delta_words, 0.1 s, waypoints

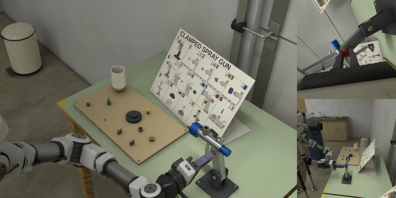R 178 889 757, 77 0 64, -19 95 23, 18. Base. Camera 1030, 0 65 76, 100 1 0

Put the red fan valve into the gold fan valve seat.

R right 1 away 2 tipaway 23 tipleft 19 close 18 B500499500
